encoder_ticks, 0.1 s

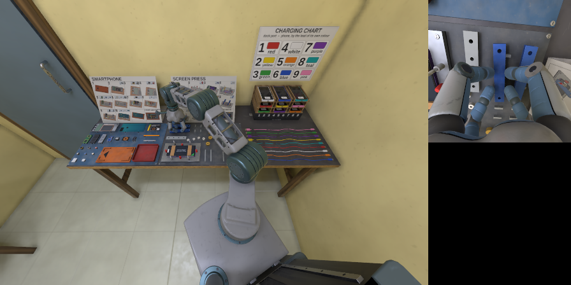R joints 36 -52 56 57 0 67 82, 689 45 41, 0 0 -100, 41 -91 0, 33, tips 0 -26 158, 26 0 157, 0 26 157, -26 0 157. Torso joints 535. Base. Head -27 52. Camera 8 130 717, 55 -28 -79, -45 -89 0
2457,1457,2685,2694,2046,2815,2984,33,0,-26,158,26,0,157,0,26,157,-26,0,157,535,0,0,2048,1746,2640

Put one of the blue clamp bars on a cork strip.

2462,1453,2699,2689,2046,2806,2983,33,0,-26,157,26,0,158,0,26,157,-26,0,157,534,0,0,2048,1746,2639
